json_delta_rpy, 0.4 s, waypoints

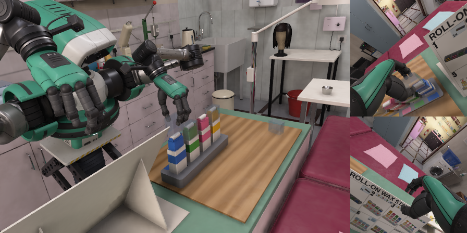R 522 -281 359, 1 0 -100, 100 -1 1, 38, tips 15 20 125, 24 73 125, 6 73 126, -10 41 66, -21 39 59. L 474 37 224, 1 -2 -100, -100 1 -1, 28, tips 15 -26 124, 24 -70 125, 6 -70 124, -11 -43 56, -22 -42 50. Base. Camera 929 -510 546, -58 71 -40, 79 60 -9

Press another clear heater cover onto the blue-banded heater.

{"right": {"position": {"x": 0.3, "y": -0.2, "z": -0.3}, "grip": 0.39, "thumb": {"thumb_x": 0.1, "thumb_y": 0.2, "thumb_z": 0.0}, "middle": {"middle_x": 0.0, "middle_y": -0.1, "middle_z": 0.0}, "ring": {"ring_x": 0.0, "ring_y": 0.2, "ring_z": -0.3}, "little": {"little_x": 0.1, "little_y": -0.7, "little_z": 0.5}}, "left": {"position": {"x": 1.8, "y": -3.9, "z": -14.3}, "rotation": {"roll": 0.0, "pitch": 0.0, "yaw": 1.3}, "grip": 0.14, "thumb": {"thumb_x": 3.0, "thumb_y": -26.4, "thumb_z": -9.0}, "index": {"index_x": -2.1, "index_y": 15.3, "index_z": -4.1}, "middle": {"middle_x": -0.5, "middle_y": 12.4, "middle_z": -4.5}, "ring": {"ring_x": -0.2, "ring_y": -0.2, "ring_z": -0.2}, "little": {"little_x": 0.4, "little_y": 0.0, "little_z": -0.1}}, "base": {"forward": 0.1, "left": 0.0, "turn_left": 0.0}}
